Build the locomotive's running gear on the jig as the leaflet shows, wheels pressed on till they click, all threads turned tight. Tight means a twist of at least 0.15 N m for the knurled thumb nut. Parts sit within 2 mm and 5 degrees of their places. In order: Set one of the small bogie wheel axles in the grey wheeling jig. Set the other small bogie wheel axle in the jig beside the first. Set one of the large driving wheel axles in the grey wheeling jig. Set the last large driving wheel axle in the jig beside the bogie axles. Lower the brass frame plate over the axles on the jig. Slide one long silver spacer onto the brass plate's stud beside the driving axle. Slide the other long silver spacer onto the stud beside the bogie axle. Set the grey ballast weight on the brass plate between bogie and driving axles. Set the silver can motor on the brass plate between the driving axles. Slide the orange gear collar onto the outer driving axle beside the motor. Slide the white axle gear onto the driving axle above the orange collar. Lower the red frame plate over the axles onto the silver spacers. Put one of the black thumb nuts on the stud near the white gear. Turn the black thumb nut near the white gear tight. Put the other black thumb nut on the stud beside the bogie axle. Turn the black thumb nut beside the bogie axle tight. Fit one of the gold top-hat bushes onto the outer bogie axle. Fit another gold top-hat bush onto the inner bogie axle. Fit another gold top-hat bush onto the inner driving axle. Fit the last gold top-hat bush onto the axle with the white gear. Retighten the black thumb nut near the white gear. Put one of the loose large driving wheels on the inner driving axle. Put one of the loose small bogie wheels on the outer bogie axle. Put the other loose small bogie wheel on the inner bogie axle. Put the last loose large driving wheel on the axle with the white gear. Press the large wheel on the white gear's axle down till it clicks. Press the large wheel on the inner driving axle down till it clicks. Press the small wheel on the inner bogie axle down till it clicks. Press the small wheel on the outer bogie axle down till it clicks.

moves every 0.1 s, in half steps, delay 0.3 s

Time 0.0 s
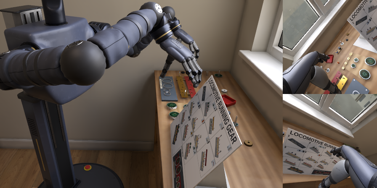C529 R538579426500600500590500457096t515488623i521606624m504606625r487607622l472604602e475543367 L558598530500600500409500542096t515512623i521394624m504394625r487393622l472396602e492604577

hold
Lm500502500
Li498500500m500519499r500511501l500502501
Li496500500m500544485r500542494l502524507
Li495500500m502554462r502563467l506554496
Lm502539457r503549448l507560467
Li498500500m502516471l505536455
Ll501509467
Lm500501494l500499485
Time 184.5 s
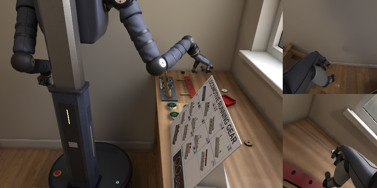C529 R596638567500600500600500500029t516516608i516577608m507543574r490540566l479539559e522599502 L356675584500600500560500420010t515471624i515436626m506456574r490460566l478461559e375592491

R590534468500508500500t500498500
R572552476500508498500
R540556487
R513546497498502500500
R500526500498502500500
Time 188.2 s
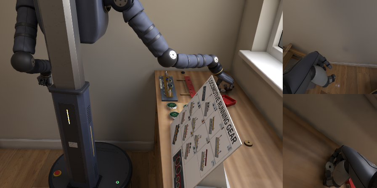C529 R627661556500600500600500491016t517520606i518560608m507543573r490540565l479539559e536594517 L356675584500600500560500420010t515471624i515436626m506456574r490460566l478461559e375592492

Rm500500497r500500497l500500498
hold
R500498500m500500497r500501497l500501498
R500490500
R500478500i501494497m500500497l500501498
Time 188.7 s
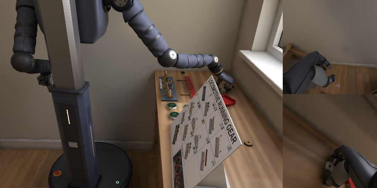C529 R627661556500600500600500491016t517521607i518560608m507544568r491540560l479540554e536594517 L356675584500600500560500420010t515471624i515436626m506456574r490460566l478461559e375592492

R500466500m500501498r499501499e506490483
R493448502500498502500
R482426508500494502500
R457428515501490502500t499502499m500501499r500501499l500501499
R428450524501488502500
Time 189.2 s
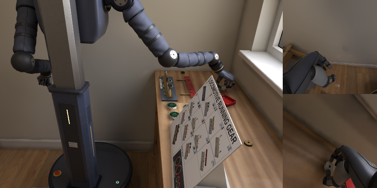C529 R627656556500600500600500491016t517521607i518560608m507544564r490541557l478541552e536594514 L356675584500600500560500420010t515471624i515436626m506456574r490460566l478461559e375592492

R408474532500488502500
R403490534500488502500
R401498534499490504500e460518478
R401500534499490504500e463516481
R403500534501488504500e462518485
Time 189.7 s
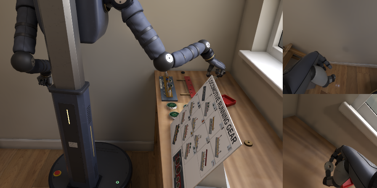C529 R610642562499600500600501501016t517521607i518560608m507545563r490542556l478542551e530595505 L356675584500600500560500420010t515471624i515436626m506456574r490460566l478461559e375592492

R403502536501488504500e462518489
R401502536500488502500e463516493
R401500534500490502500e464514496
R403500534499490504500
R403500534501488504500
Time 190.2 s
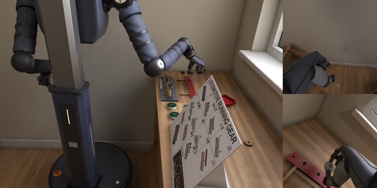C529 R583642572497600500599503511016t517521607i518560608m507545563r490542556l478542551e520600500 L356675584500600500560500420010t515471624i515436626m506456574r490460566l478461559e375592491

R405502535501488502500
R408502533500490502500
R423504529500492502500e478510507
R446506518500494502500
R471506510500496502500
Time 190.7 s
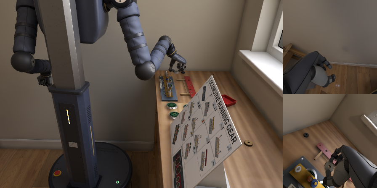C529 R557642581495600499598505521016t517521607i518560608m507545563r490542556l478542551e509604500 L356675584500600500560500420010t515471624i515436626m506456574r490460566l478461559e375592492

R489504504
hold
hold
hold
R502502500502500500500
R502506499504500501500
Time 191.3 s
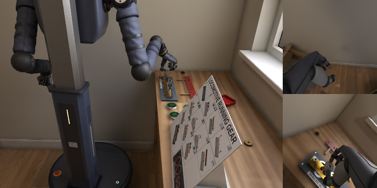C529 R547643585494600499597506525016t517521607i518560608m507545563r490542556l478542551e505606501 L356675584500600500560500420010t515471624i515436626m506456574r490460566l478461559e375592492

R502508499504500501500
R500510498
R500510500502500500500
R500510500
R500510500
R500510500t498503498r500501500
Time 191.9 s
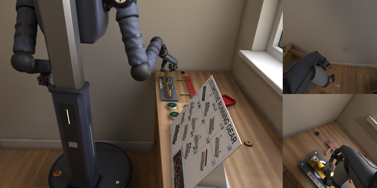C529 R547644584494600501597506525016t517521607i518560608m507545563r490542556l478542551e504606500 L356675584500600500560500420010t515471624i515436626m506456574r490460566l478461559e375592492

R500510500
R500510500
R500500500
hold
hold
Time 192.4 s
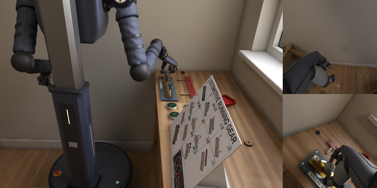C529 R547647585494600502597506525016t516521607i518560608m507545563r490543556l478542551e503606500 L356675584500600500560500420010t515471624i515436626m506456574r490460566l478461559e375592492

hold
hold
hold
hold
R500500500500500502500
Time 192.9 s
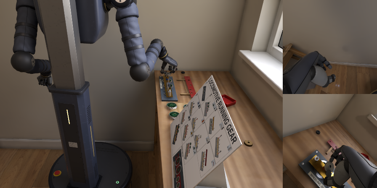C529 R547647585494600502597506525016t515522607i518561608m507545563r490543556l478542551e503606500 L356675584500600500560500420010t515471624i515436626m506456574r490460566l478461559e375592492

R498500500501500502500
R498502501501500502500
R498506500
R500510500
R500514500
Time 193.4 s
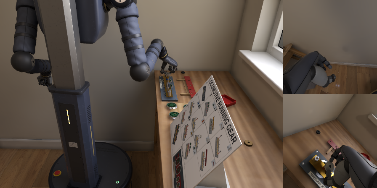C529 R547647585492600502597507525016t515522607i518561608m507545563r490543556l478542551e503606500 L356675584500600500560500420010t515471624i515436626m506456574r490460566l478461559e375592492

R500500500
Rt501502500i501494498
hold
hold
hold
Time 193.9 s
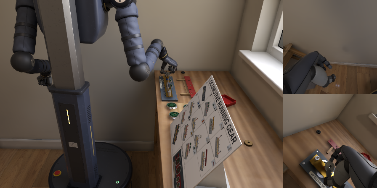C529 R547647585492600502597507525016t515522607i518561608m507545563r490543556l478542551e503606500 L356675584500600500560500420010t515471624i515436626m506456574r490460566l478461559e375592492

hold
R500502500501500502500
R500500500501500504500
R500500500501500506500
R500500500500500508500
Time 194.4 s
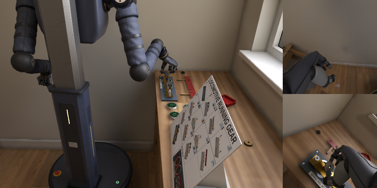C529 R547647585492600502596507525016t516522607i518561608m507545563r490543556l478542551e503606500 L356675584500600500560500420010t515471624i515436626m506456574r490460566l478461559e375592492

R500502500501500506500
R500506500
R500510500500500502500
R500514500
R500512502
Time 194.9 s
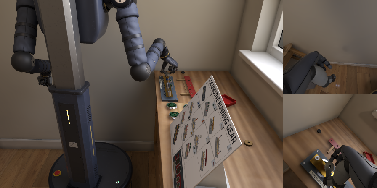C529 R547647585486599503596512525016t516522607i518561608m507545563r490543556l478542551e504606500 L356675584500600500560500420010t515471624i515436626m506456574r490460566l478461559e375592492

R500510500
R500510500
R500510500
R500510500
R500508500
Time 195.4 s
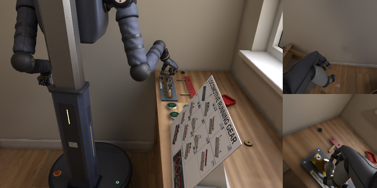C529 R547651585486599503596513525016t516522607i518561609m507545563r490543556l478542551e504606500 L356675584500600500560500420010t515471624i515436626m506456574r490460566l478461559e375592492

hold
hold
R500500500
hold
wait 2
Ri500496498
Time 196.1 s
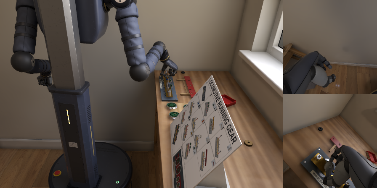C529 R547652585486599503596513525016t516522607i518561609m507545563r490543556l478542551e503606500 L356675584500600500560500420010t515471624i515436626m506456574r490460566l478461559e375592492

Rt500501500i500499500
Rt500499500i500501500
Rt500497500i500502500
Rt500496500i500504500
Rt499493501i499510500m500499502r500499502l500499501
Rt498492506i498516499m500498506r500498503l500498504
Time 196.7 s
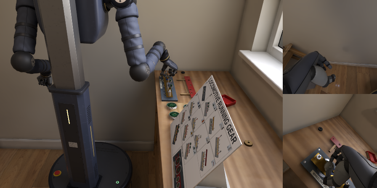C529 R547652585486599503596513525017t516521607i518561609m507545563r490543556l478542551e503606500 L356675584500600500560500420010t515471624i515436626m506456574r490460566l478461559e375592492

Rt499495503m500498507r500499503l501498506
Rt500500498m500499507r500499506
Rt501503496m500500505r500499505
Rt501503497m499501504r500499505l500500502
Rr500500502
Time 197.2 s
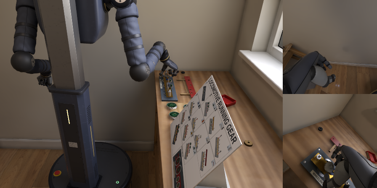C529 R547652585486599503596513525033t515512611i516578608m507543569r490541560l478540555e503606500 L356675584500600500560500420010t515471624i515436626m506456574r490460566l478461559e375592492

Rm500500501r500500502l500500502
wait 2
R494502499
R488502497
hold
R497500497
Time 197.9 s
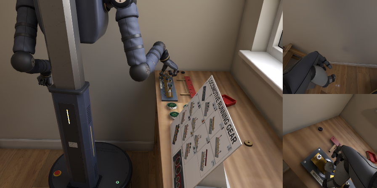C529 R547652585486599503596513525031t516515607i516579608m506543574r490540566l478539559e503606500 L356675584500600500560500420010t515471624i515436626m506456574r490460566l478461559e375592492

hold
hold
R500488500
R500470500
R500446502
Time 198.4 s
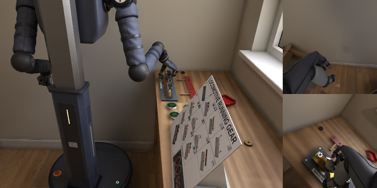C529 R545652584486599503596513525031t516515607i516579608m506543574r490540566l478539559e502606500 L356675584500600500560500420010t515471624i515436626m506456574r490460566l478461559e375592492

R505430497
R528438484499506496500
R556458470498514493500
R575482460498516493500e526486488
R585500454498516491500e525484483
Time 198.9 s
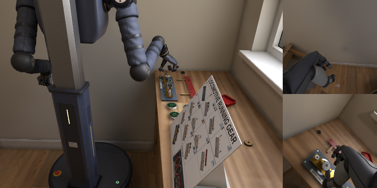C529 R545642584486599503596513525031t516515607i516579608m506543574r490540566l478539559e504606500 L356675584500600500560500420010t515471624i515436626m506456574r490460566l478461559e375592492

R587514453496516491500e518488484
R585522454496516491500e514492491
R571538461496516491500e505496497
R552552471498514491500
R528550484498510493500
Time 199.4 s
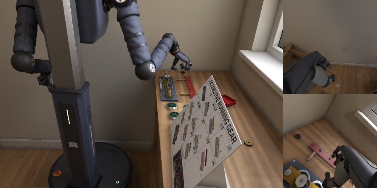C529 R566638573493600502599506511031t516515607i516579608m506543574r490540566l478539559e510603497 L356675584500600500560500420010t515471624i515436626m506456574r490460566l478461559e375592492

R510538494499508496500
R500520500
hold
hold
hold
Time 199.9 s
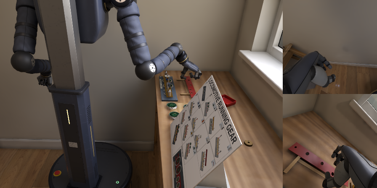C529 R578649567499600500600501500031t516515607i516579608m506543574r490540566l478539559e509603498 L356675584500600500560500420010t515471624i515436626m506456574r490460566l478461559e375592492

R502510500t500501500i500498500
R506522501t500504500i500496499m500500498r500500498l501500499
R506536501t500501500i500499500m499500500r499500500l501500500
R504546501t500504499i500496499m500500499r500500499l500500499
R502542500t500500499i500500501m500500501r500500501l500500501
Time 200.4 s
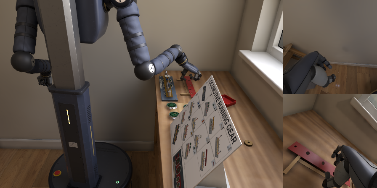C529 R578651567500600500600500499029t516516607i516578608m506543574r490540566l478539559e509604499 L356675584500600500560500420010t515471624i515436626m506456574r490460566l478461559e375592492

R500528500i500501500
R500514500t500498500
hold
hold
Rt500504500i500496500
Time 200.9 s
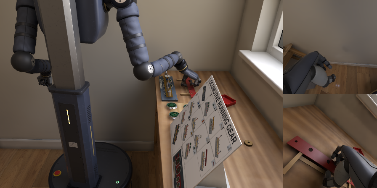C529 R579661567499600500600501499027t516518606i516576608m506543574r490540566l479539559e507605501 L356675584500600500560500420010t515471624i515436626m506456574r490460566l478461559e375592492

R499500498t500505500i500495500
Rt501504500i501495500
Rt501502500i501495500
Rt501502500i501495500
Ri500501500
Rt499499499i500498499
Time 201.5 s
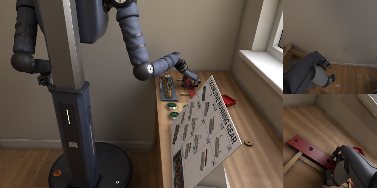C529 R579661567500600500600500499021t516522607i517572607m506543574r490540566l479539559e507605501 L356675584500600500560500420010t515471624i515436626m506456574r490460566l478461559e375592492

Rt500503499i501494498m500500498r500500497l500500498
Rt500506498i501490497m500500497
Rt500507498m500500497r500500497l501500497
Rt501509498i502490497m500500497r500500497
Rm500500497r500500497l501501498
Rm500500497r500500497l500500498
Rm500500497r500500497l500500498
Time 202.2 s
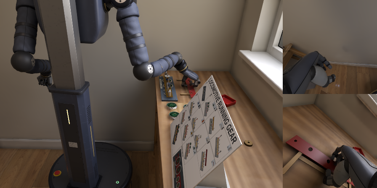C529 R579661567500600500600500499018t517523606i517569607m506543571r490540563l479539557e507605501 L356675584500600500560500420010t515471624i515436626m506456574r490460566l478461559e375592492

R500500500m500500497l500500498
Ri501490496m500500497r500501497l500501498
hold
Rm500501498l500501498
Rr499501499
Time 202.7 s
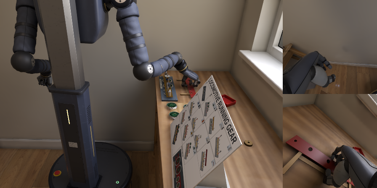C529 R579661567500600500600500499018t517523607i518569608m506544566r490540559l479540554e507605501 L356675584500600500560500420010t515471624i515436626m506456574r490460566l478461559e375592492

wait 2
R500498500m500501499r500502499l500501500
R500496500
R500490500
R500486500e508496494
R500482500
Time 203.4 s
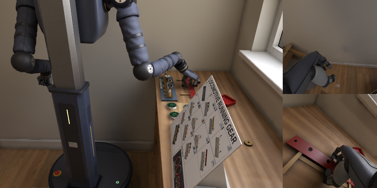C529 R579661567500600500600500499019t517523607i517569608m506545563r490543556l478542551e507605501 L356675584500600500560500420010t515471624i515436626m506456574r490460566l478461559e375592492

R500478500
R500474500
R500474500
R500482500t500506497i501494498
Rt499503498i500497500m500499502r500499501l501499501
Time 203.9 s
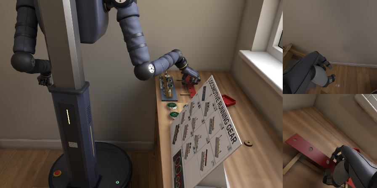C529 R579657567500600500600500499018t517523607i517567607m506545563r490543556l478542551e508604500 L356675584500600500560500420010t515471624i515436626m506456574r490460566l478461559e375592492

Rm500499504r500499503l501499502
hold
R500500500t500503498i501496498m500499503r500499503l501499503
R500506500
R498512500m500500502r500499502
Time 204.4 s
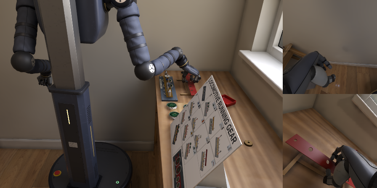C529 R579654567500600500600500499018t517523607i517568609m506544565r490542558l478541552e509604499 L356675584500600500560500420010t515471624i515436626m506456574r490460566l478461559e375592492

R498520500
R500522502
R500520500
R500516500500500498500
hold
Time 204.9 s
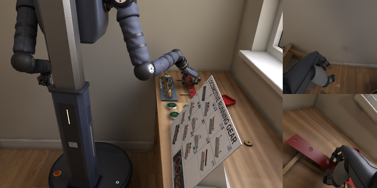C529 R579658567500600500600500499018t517524607i517569608m506544568r490541561l479540555e508604500 L356675584500600500560500420010t515471624i515436626m506456574r490460566l478461559e375592492

R498502500
hold
hold
R500504500t500501499i500497499
Rt500500501i500499500
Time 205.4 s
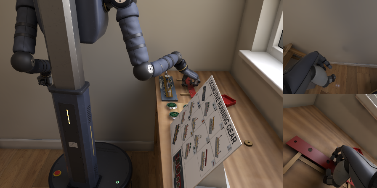C529 R579660567500600500600500499018t517524606i517569608m506544569r490541561l479540555e507605500 L356675584500600500560500420010t515471624i515436626m506456574r490460566l478461559e375592492

Rt500498501i500501500
R500502500t500497501i500502500
Rt500496500i500503499
Rt498493500i499507499m500500501r500500501l500500501
Rt499495500m500500503r500500502l500500502
